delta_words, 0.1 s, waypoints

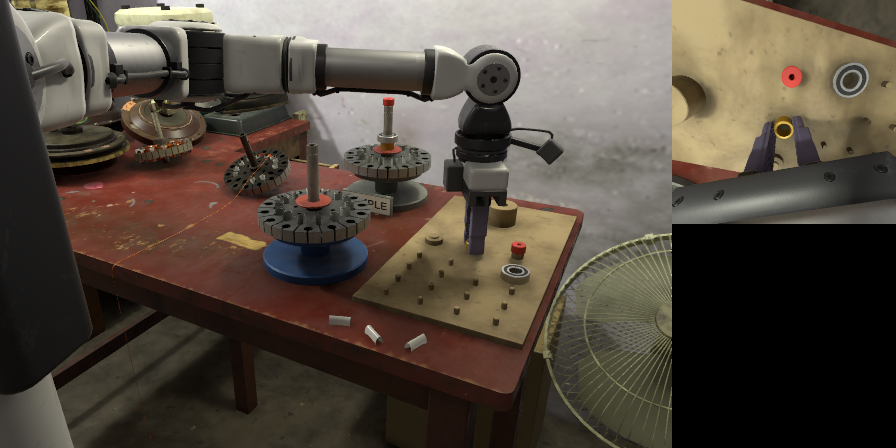R 187 331 681, 1 100 0, -4 0 -100, 22. Base. Camera 354, 0 41 91, 100 1 0

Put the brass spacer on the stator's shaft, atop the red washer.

R left 11 up 34 near 1 tipaway 0 close 4 B500499500
